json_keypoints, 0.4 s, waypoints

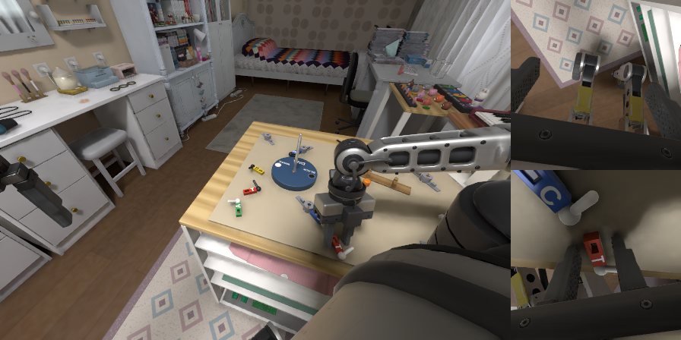R 185 -332 24, -27 14 -95, -46 -89 0, 33. L 378 142 228, 0 0 -100, 0 -100 0, 110. Base. Head -34 41. Camera 109 -48 442, 62 -43 -66, -57 -82 0
{"right": {"points": [217.3, -348.4, 138.6, 197.6, -308.5, 24.0, 173.1, -355.7, 24.1]}, "left": {"points": [377.6, 141.9, 348.4, 377.8, 76.8, 228.4, 377.6, 206.8, 228.4]}, "base": [0.0, 0.0, 0.000], "head": [-0.602, 0.721]}

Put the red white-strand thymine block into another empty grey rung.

{"right": {"points": [217.1, -348.5, 141.5, 192.3, -318.7, 26.9, 178.4, -345.5, 27.0]}, "base": [-0.3, 0.0, 0.000], "head": [-0.600, 0.722]}
